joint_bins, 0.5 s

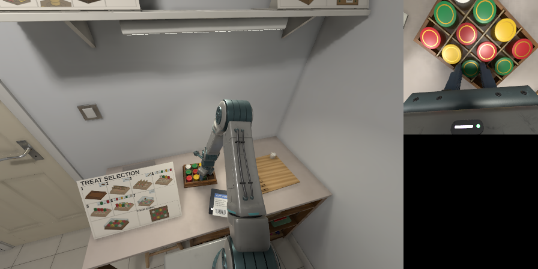R joints 13 52 9 111 1 11 -48, 551 -20 52, 14 11 -98, 63 -77 0, 34. Torso joints 595. Base. Head -14 40. Camera 6 129 856, 74 -19 -64, -24 -97 0

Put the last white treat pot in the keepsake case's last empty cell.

128 126 128 129 128 128 128 115 128 128 128 128 128 128
